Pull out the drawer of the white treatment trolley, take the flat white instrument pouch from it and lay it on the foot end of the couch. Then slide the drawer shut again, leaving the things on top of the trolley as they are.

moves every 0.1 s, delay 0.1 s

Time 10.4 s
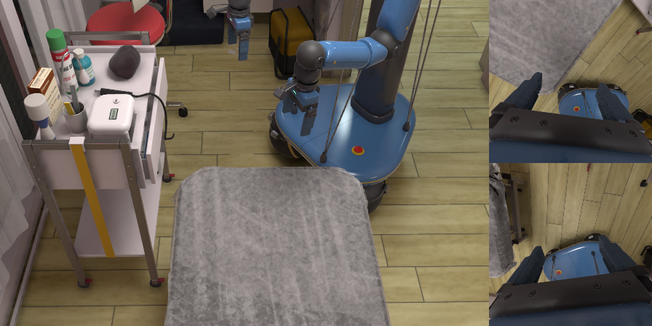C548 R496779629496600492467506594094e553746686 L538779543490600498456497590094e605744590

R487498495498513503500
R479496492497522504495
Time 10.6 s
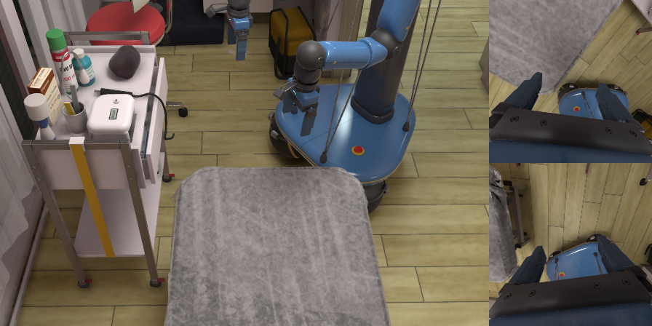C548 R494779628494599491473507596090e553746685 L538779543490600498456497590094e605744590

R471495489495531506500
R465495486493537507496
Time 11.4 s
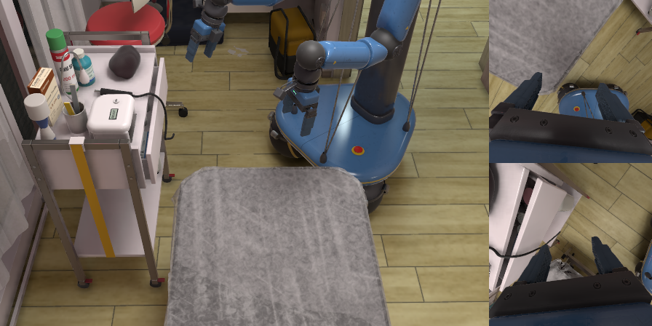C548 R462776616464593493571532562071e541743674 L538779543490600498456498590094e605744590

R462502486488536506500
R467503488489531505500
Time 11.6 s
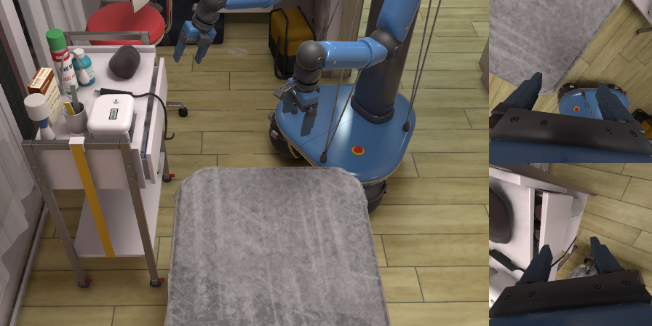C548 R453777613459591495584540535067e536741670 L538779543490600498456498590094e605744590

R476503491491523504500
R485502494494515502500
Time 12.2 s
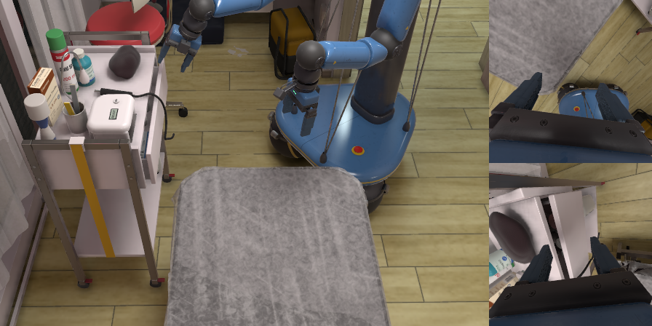C548 R443778609453588499588547502067e529736663 L538779543490600498456497590094e605744590

R499504500
R498507499
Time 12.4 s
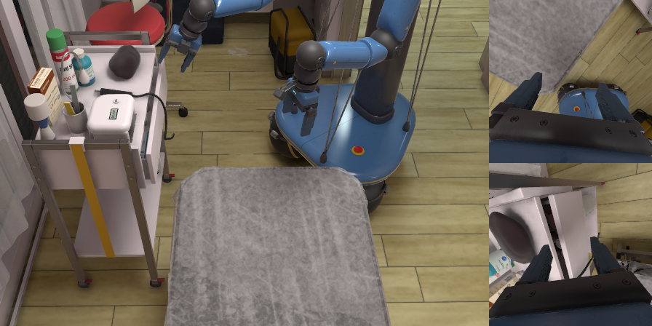C548 R443778609453588499588547502067e529736663 L538779543490600498456497590094e605744590

R496514499
R493519498500501500500
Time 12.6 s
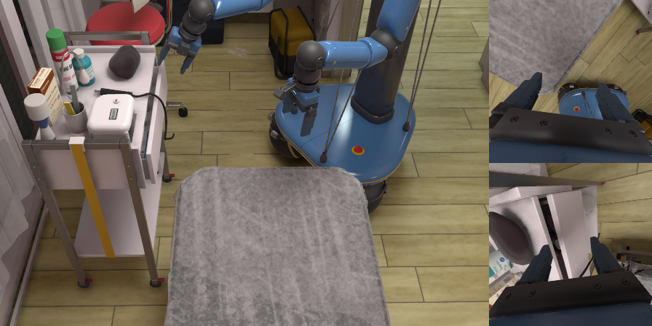C548 R442780609453588499588547502067e529736663 L538779543490600498456497590094e605744590

R493519499
R494515500
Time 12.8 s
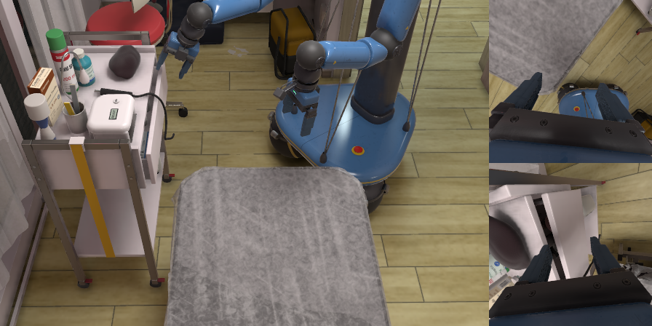C548 R441785608453588499588547501067e528736662 L538779543490600498456497590094e605744590

R493513500
R493512500
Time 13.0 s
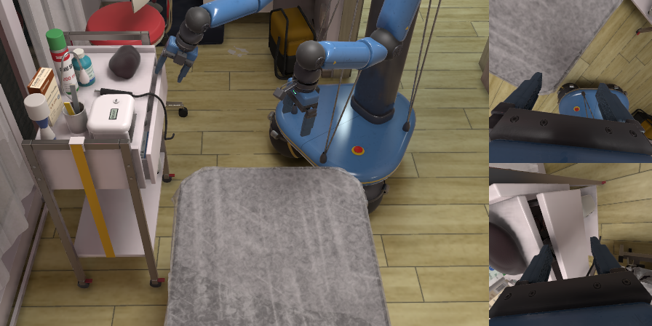C548 R439788608453588499588547501067e527735662 L538779543490600498456497590094e605744590

R495510500
R496508500
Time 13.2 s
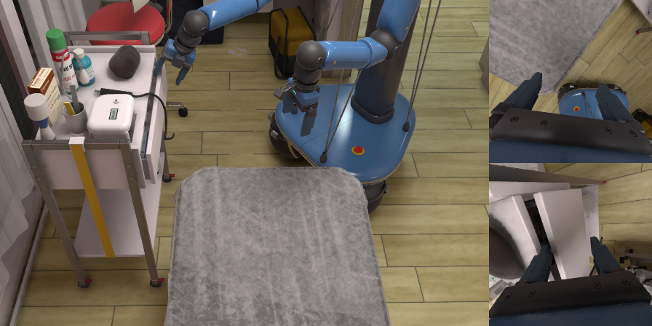C548 R438791608453588499588547501067e525734661 L538779543490600498456497590094e605744590

hold
hold
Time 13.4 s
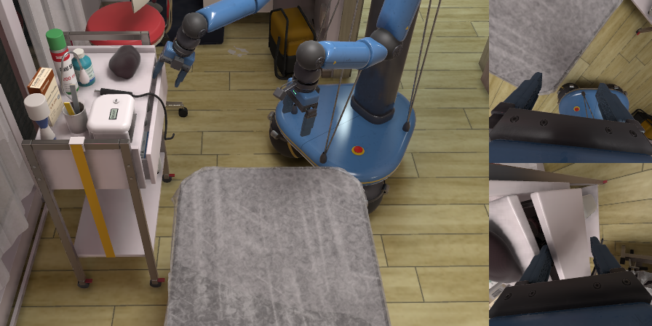C548 R437793608453588499588547501067e525734661 L538779543490600498456497590094e605744590

hold
hold
R502500500
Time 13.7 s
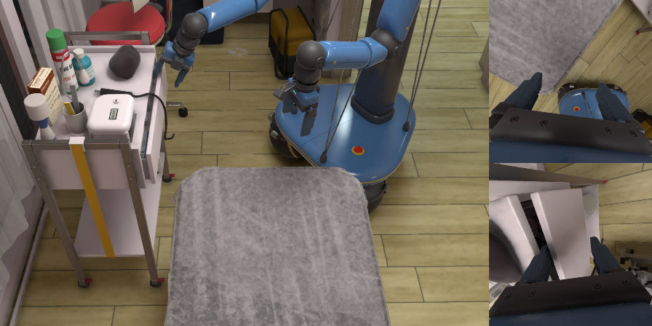C548 R437793608453588499588547501067e525734661 L538779543490600498456497590094e605744590

R505500500
R510500500
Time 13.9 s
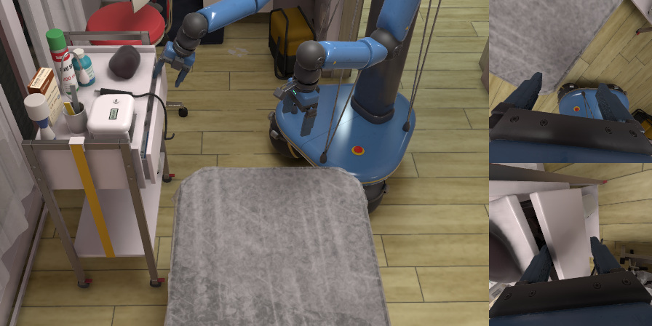C548 R438793608453588499588547501068e525734661 L538779543490600498456497590094e605744590

R516500500
R523500501
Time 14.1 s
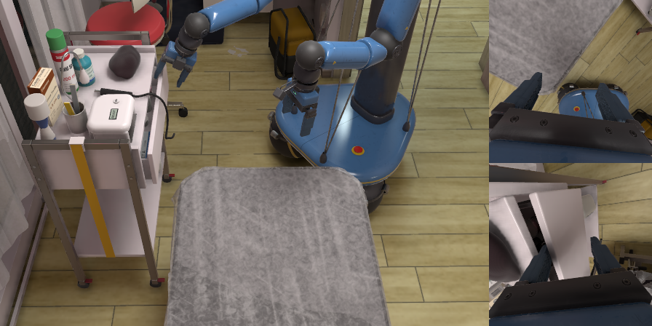C548 R439793608453588499588547501068e526735662 L538779543490600498456498590094e605744590

R528500501
R532501500
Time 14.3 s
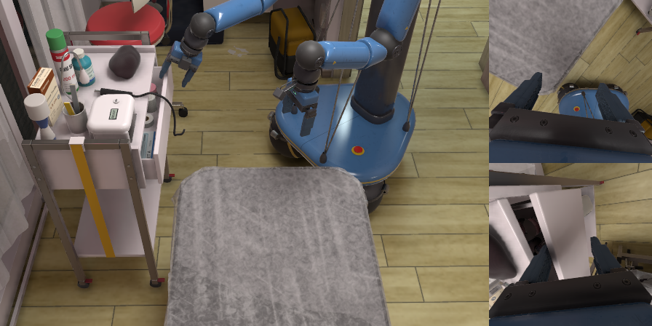C548 R444793608453588499588547501068e529737663 L538779543490600498456498590094e605744590

R533501500
R533501500
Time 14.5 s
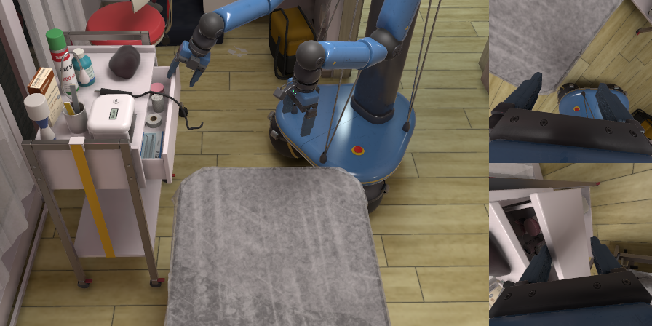C548 R451792608452588499588548501068e534739665 L538779543490600498456497590094e605744590

R530501500
R525502500
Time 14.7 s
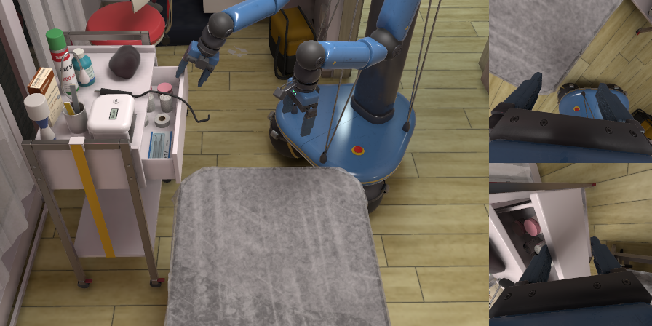C548 R458792608452588499588548501068e538741668 L538779543490600498456498590094e605744590

R521502500
R519502500
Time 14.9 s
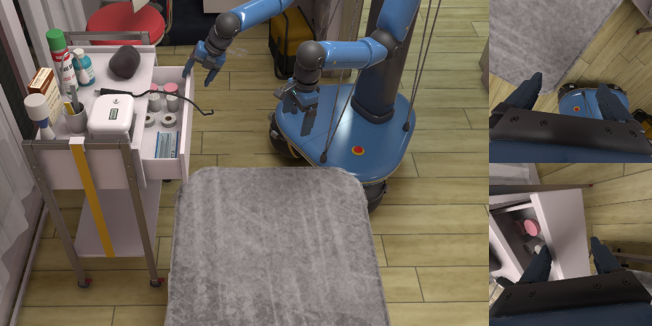C548 R462792608452588499588548501068e541742670 L538779543490600498456497590094e605744590

R517502500
R513502500
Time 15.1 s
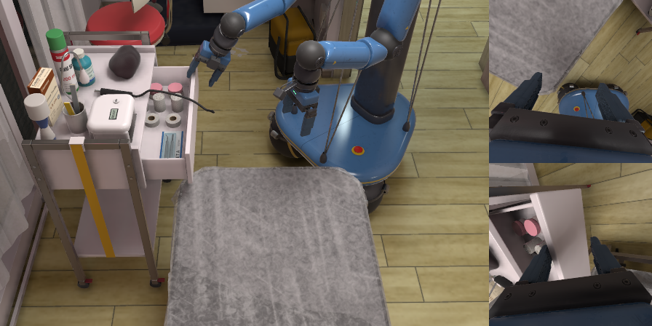C548 R466792609452588499588548501068e543742671 L538779543490600498456498590094e605744590

R509502500500500499497
hold
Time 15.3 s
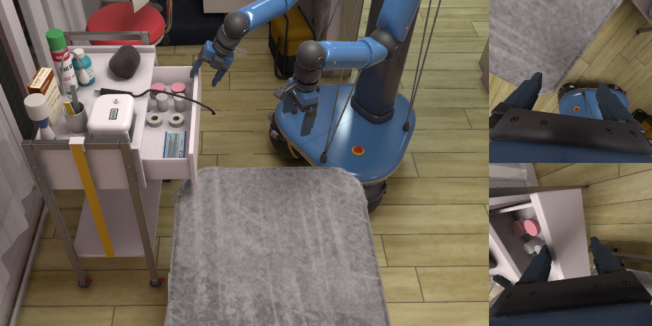C548 R468792609452588499588548501068e544743672 L538779543490600498456498590094e605744590

R503502500
hold
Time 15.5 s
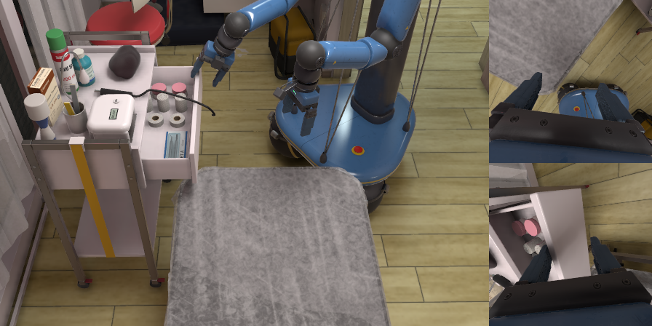C548 R468792609452588499588548501068e545743672 L538779543490600498456498590094e605744590

R503502500
hold
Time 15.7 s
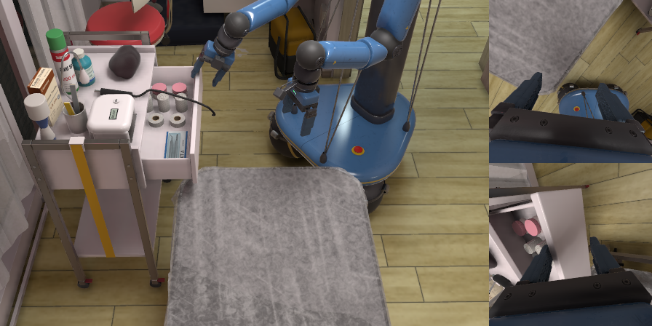C548 R468792609452588499588548501066e545743672 L538779543490600498456498590094e605744590

hold
hold
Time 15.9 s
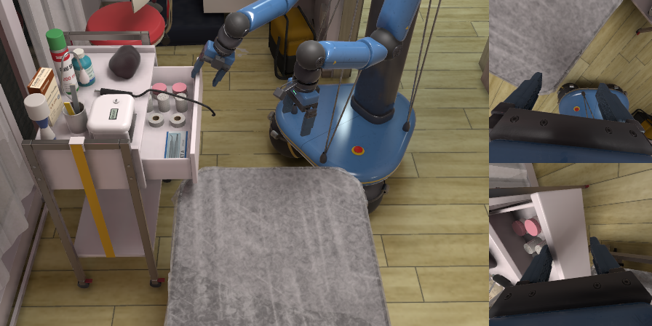C548 R468792609452588499588548501066e545743672 L538779543490600498456498590094e605744590

hold
hold
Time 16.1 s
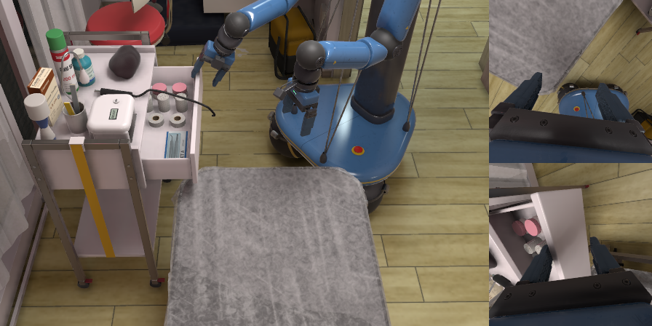C548 R468792609452588499588548501066e545743672 L538779543490600498456498590094e605744590

R503501500 L501499500
R504497500499499500500 L504497498499499501500
R506491498497499501503 L508494495498497501500
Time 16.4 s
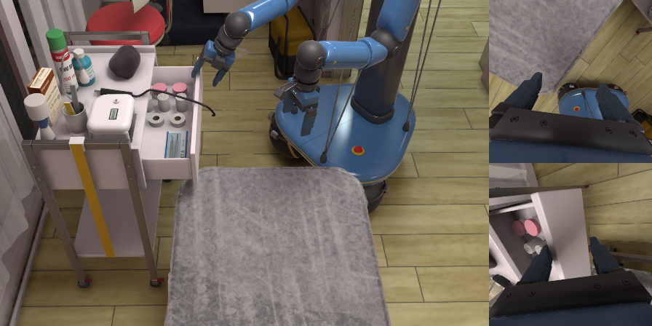C548 R468792609452588499588548501066e545743672 L539778543490599498456498590094e605744590

R509478495492501503500 L515489491496495502500
R511468493487504504500 L520485488495493503500
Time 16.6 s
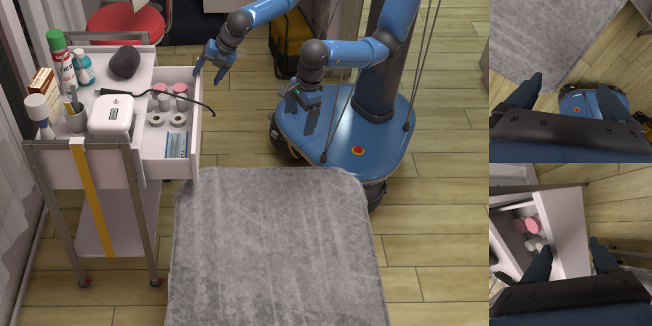C548 R470789608451587496587549500065e546744674 L541777541489599495453499588094e606745591

R509468491480514500500 L522483487495492504500
R505471488474523495500 L522483486494492503500
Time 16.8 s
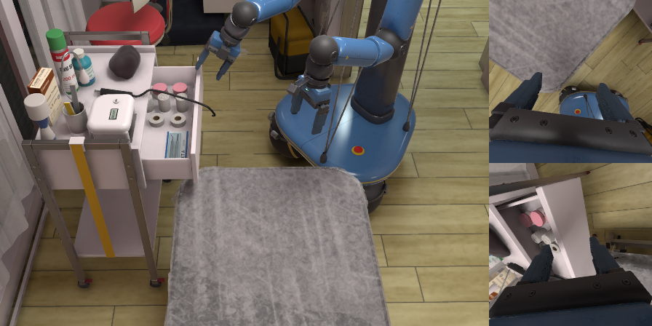C548 R472782606449585488586550489065e548744676 L546773538487599491448501586094e609745592

R501474487473528492500 L522484485494492503500
R500476487473529490500 L522484486495492503500
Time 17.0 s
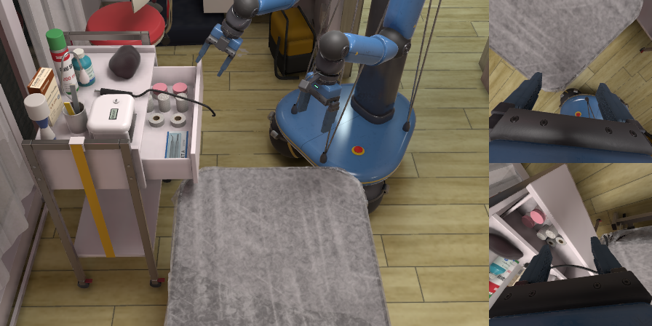C548 R473776603450584481583541462069e549745677 L551769535485598485443504582094e611745594

R499477486473529488500 L522483486494492503500
R498476484474529487500 L522483486494492503500
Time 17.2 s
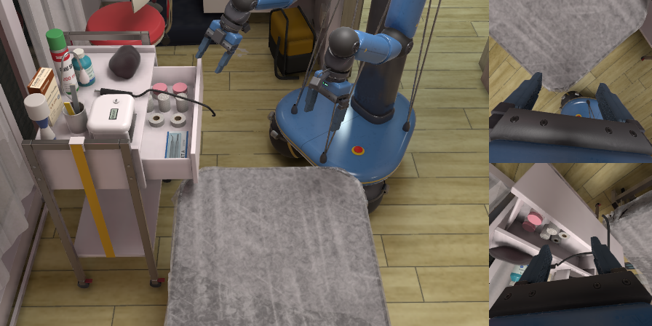C548 R473770600452584474574524438069e548744677 L556766532483597481438505578094e613746595

R496475482475529486500 L522483486494492503500
R495476481475528484503 L523483486495492503500
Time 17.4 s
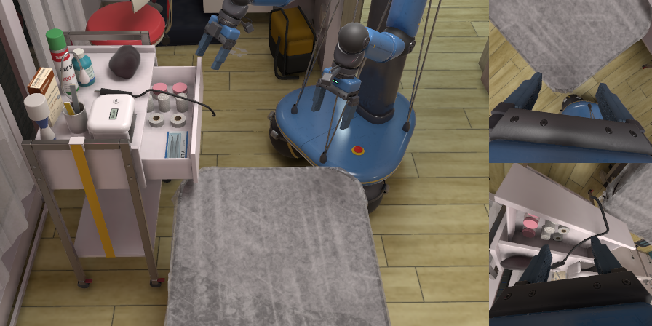C548 R473765597454583468560502420069e546744675 L561762529482595475433507574094e615746597

R493475480475528483500 L523483486495492503500
R491474479476529482500 L522483486494492503500
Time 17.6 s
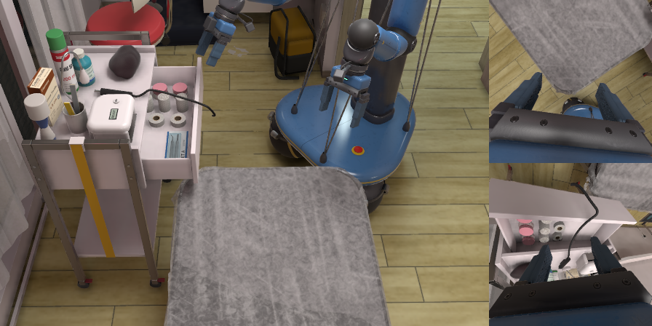C548 R471760592457582462540480411069e544743672 L566758526481594470428508569094e616746598

R490474477477528480500 L522483486494492503500
R489473474478528479500 L523483486494491504500
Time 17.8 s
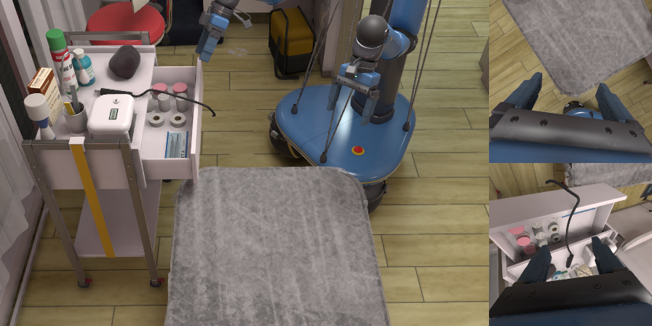C548 R469754587460581457515459410072e540741669 L571754523481592465424509564094e617746598

R486472473479528478500 L523483486494491504500
R485472472480527476500 L523483486494492503500
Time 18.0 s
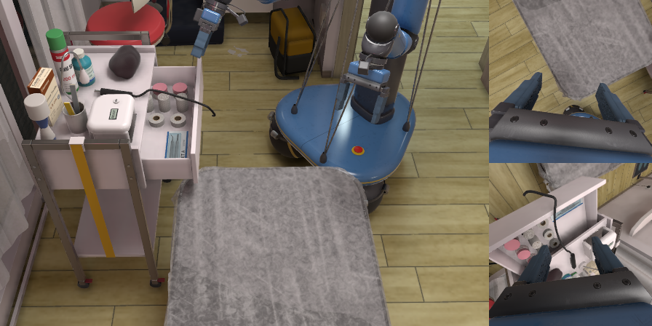C548 R467748581463579452489445417072e536739664 L576750520481589459419509558094e618746599

R483472470482527474500 L523483486494492503500
R482471469484527473500 L523482486494492503500
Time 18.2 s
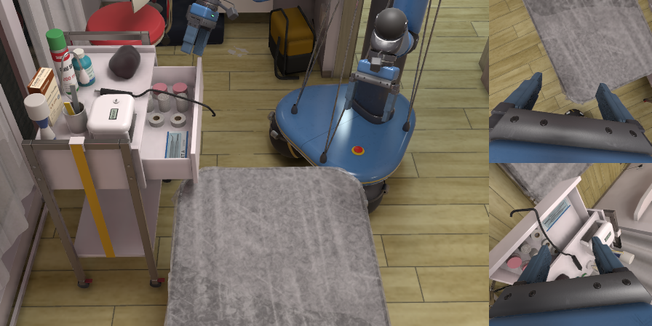C548 R463742575468579447461438431072e530735659 L581747517481587454416510553094e618746599

R481471467486526472500 L523482486494492503500
R480472467488526471503 L522484487495492503500
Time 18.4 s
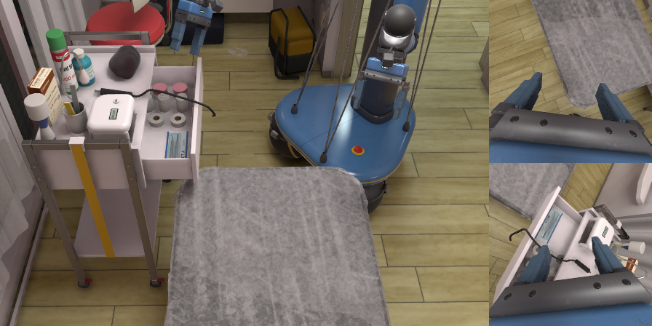C548 R459735568473579444436442449072e524730653 L586743514482584449412510547094e618746599

R479472467492526469500 L517488490496494502500
R480474468496524469500 L511492494497496501500
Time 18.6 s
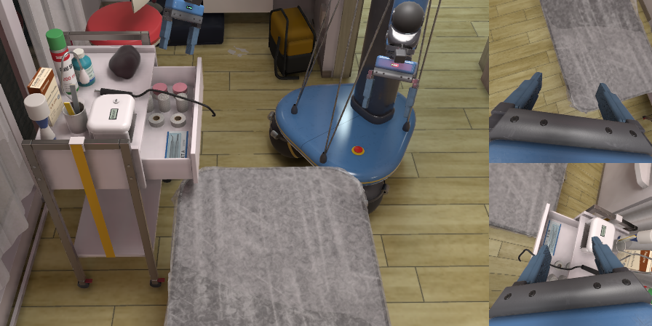C548 R454729560481580443416456468072e516722646 L591739511483582445410509542094e618746598

R483478473500521473500 L505496497
R487483480504517477500
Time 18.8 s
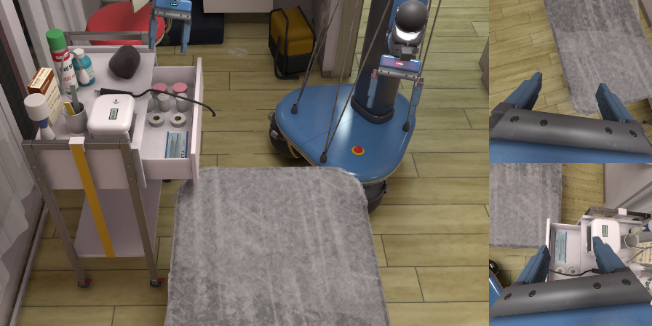C548 R450724553490582444404477484075e509711640 L593738510484581444409509540094e618746598

R492489488505510483500
R496494494503505490500
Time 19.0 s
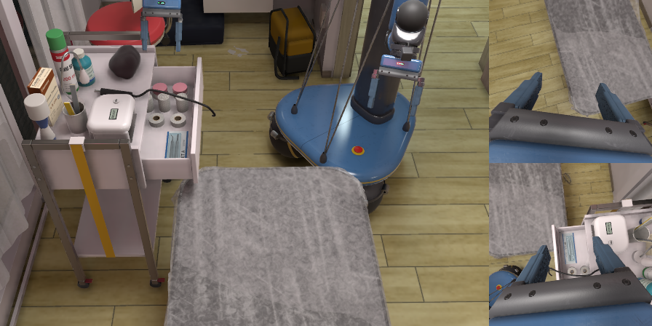C548 R447720549497585448400494495075e503699634 L593738510484581443409509540094e618746598

R498498498502503496500
hold
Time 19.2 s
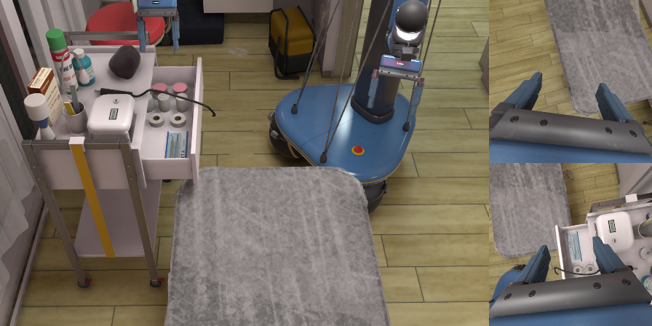C548 R447720548501587450400500498075e500692632 L593738510484581443409509540094e618746598

R501500500
hold
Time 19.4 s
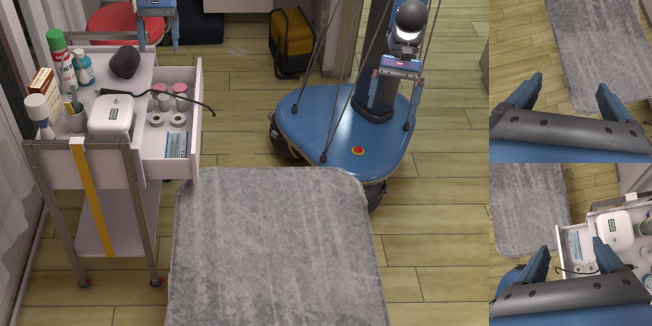C548 R447719548501587450400500499075e500691632 L593738510484581443409509540094e618746598

hold
R500502500 L500502501
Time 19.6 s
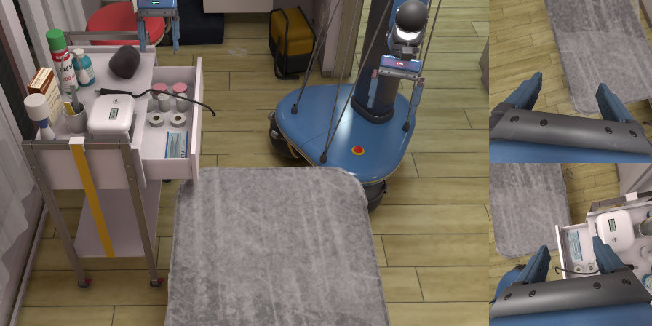C548 R447720548501587450400500498075e500692632 L593738510484581444409509540094e618746598

R500505500e500506501 L500505501e500506500
R500510501e500511500 L500509500e500511498
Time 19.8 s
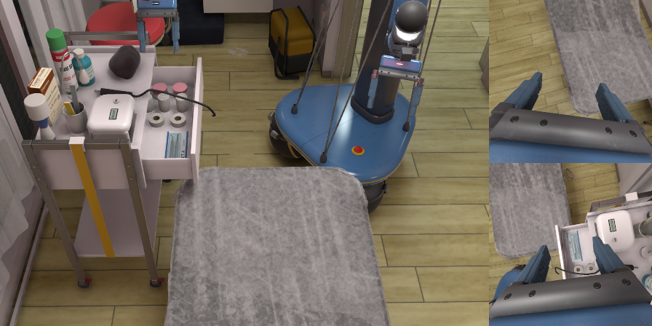C548 R447720548501587450400500498075e500692632 L593739510484581444409509540094e618746598

R500513500e499515500 L500513499e499515498
R500517500e499518500 L500517500e500518499
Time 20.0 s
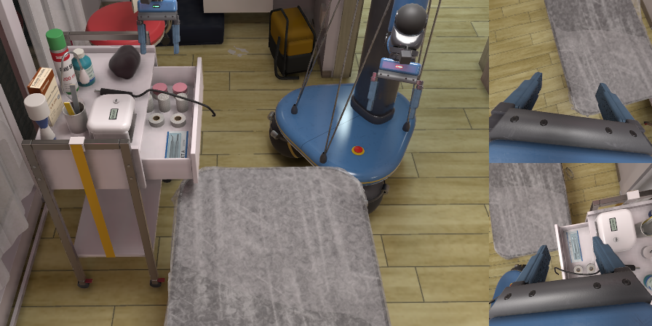C548 R447723548501587450400500498075e500694632 L593741510484581443409509540094e618748598

R500520500e500521500 L500521500e500520501
R500524500e500522501 L500524500e501521503
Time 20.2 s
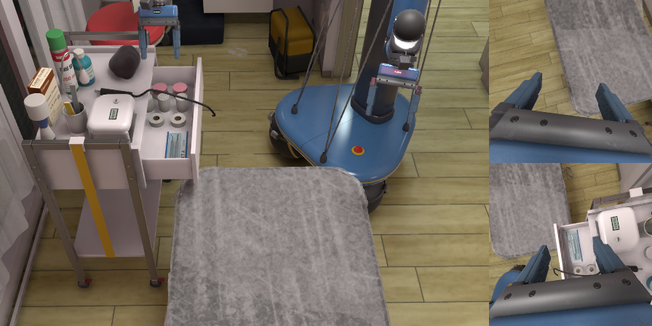C548 R447727548501587450400500498075e500698632 L593746510484581444409509540094e618752598

R500525500e500522501 L500525500e501521504
R500524500e500522501 L500523500e501521503
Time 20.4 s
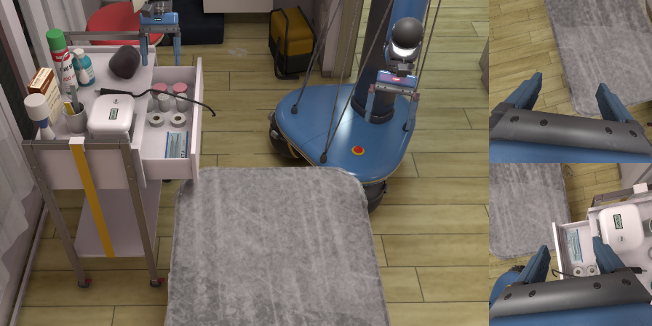C548 R447733548501587450400500498075e500703632 L593751510484581443409509540094e619757599

R500520500e500521501 L500520500e500520501
R500519500e500520501 L501520500e500520500
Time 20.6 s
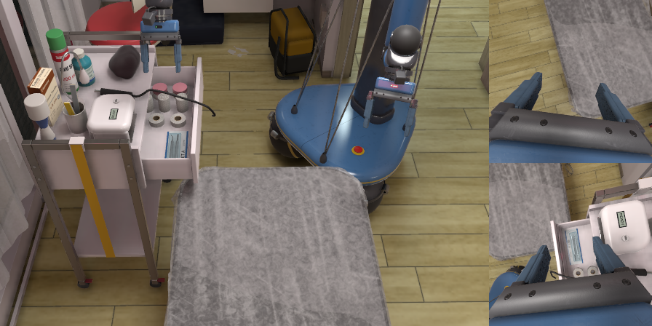C548 R447738548501587450400500498075e500708632 L593756510484581443409509540094e619762599

R500519500e500521500 L501520500e500520500
R500519500e500520500 L500519501e500520499
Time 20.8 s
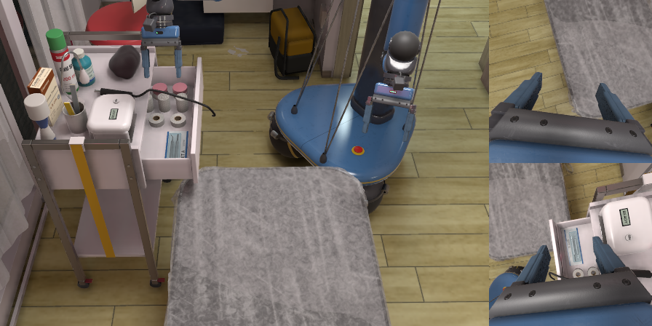C548 R447743548501587450400500498075e500712632 L593761510484581444409509540094e619766600

R500519500e500520500 L500519501e500520499
R500519500e500520500 L500519500e500520499
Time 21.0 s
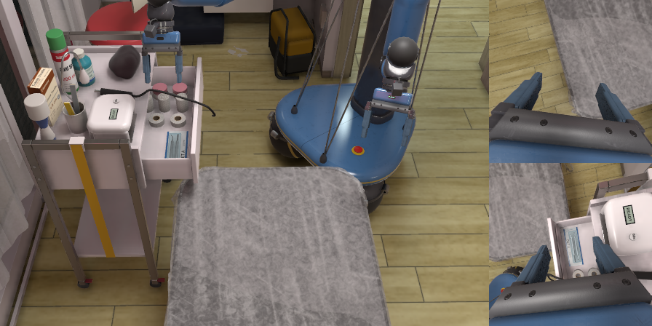C548 R447747548501587450400500498075e500717632 L593765510484581444409509540094e619771600

R500520500e500521501 L500520500e500520500
R500520500e500521501 L500520500e500520499
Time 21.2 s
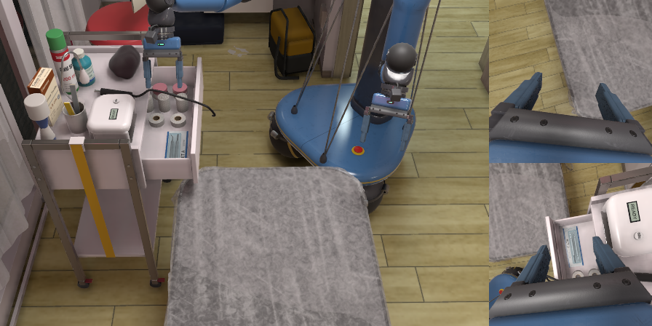C548 R447752548501587450400500498075e500721632 L593770510484581443409509540094e619775600

R500520501e500521501 L500520500e500520500
R500519501e500520501 L500519500e500520500
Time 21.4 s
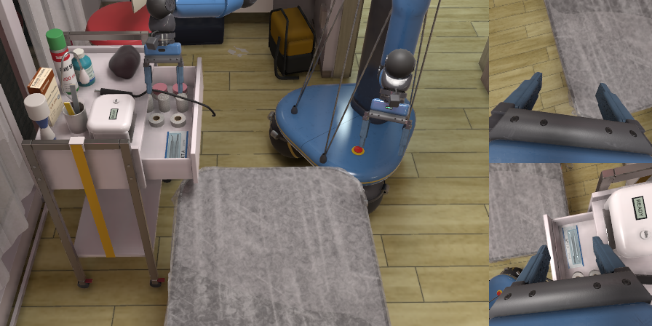C548 R447756548501587450400500498075e500726632 L593774510484581444409509540094e619780600

R500519500e500520500 L500519500e500520499
R500520500e500520500 L500520500e500520500
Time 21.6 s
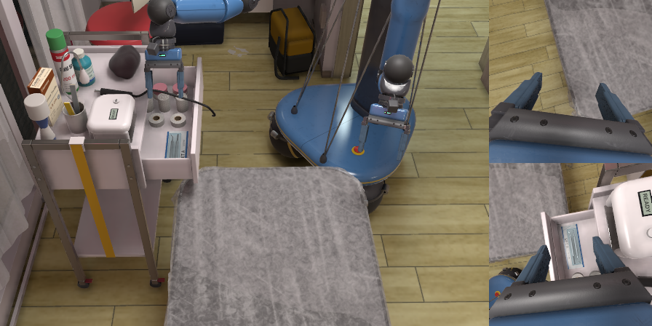C548 R447761548501587450400500498075e500731632 L593779510484581443409509540094e619784600

R501519500e500520500 L500520500e500520500
R500520500e500520500 L500520500e500520500
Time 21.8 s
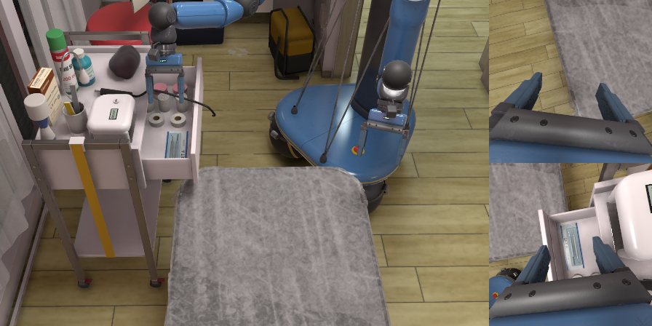C548 R447765548501587450400500498075e500735632 L593784510484581444409509540094e619789599

R500519500e500520500 L500519500e500520499
R500519500e500520500 L500519500e500520499
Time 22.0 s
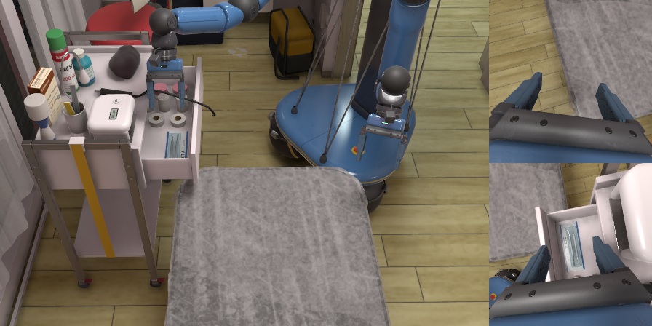C548 R447770548501587450400500498075e500739632 L593788510484581444409509540094e619793600

R500519500e500520500 L500519500e500520500
R500519500e500520500 L500519501e500520500
